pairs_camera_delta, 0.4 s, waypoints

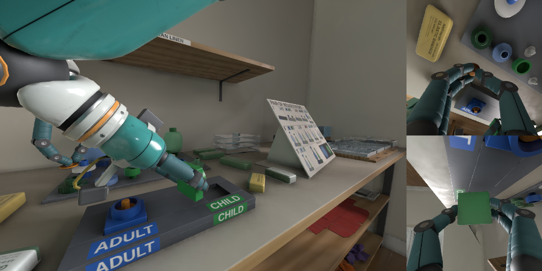R -28 77 248, 55 58 60, -69 -9 72, 50, tips 0 -34 145, 12 33 146, -12 33 146. L -292 47 297, 0 99 11, 51 -10 85, 0, tips 0 9 145, 12 -8 146, -12 -8 147. Base. Camera 183, 0 -99 -11

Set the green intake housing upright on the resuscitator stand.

R: position x=+0 y=+14 z=+1 rotation rx=-0.1 ry=+0.1 rz=+0.1 grip=-15 thumb thumb_x=+0 thumb_y=+17 thumb_z=-4 index index_x=+0 index_y=-13 index_z=-2 middle middle_x=+0 middle_y=-13 middle_z=-2 | L: position x=+0 y=+0 z=+0 thumb thumb_x=+0 thumb_y=-4 thumb_z=-1 index index_x=+0 index_y=+3 index_z=-1 middle middle_x=+0 middle_y=+4 middle_z=-2 | base forward=+0 left=+0 turn_left=+0.0
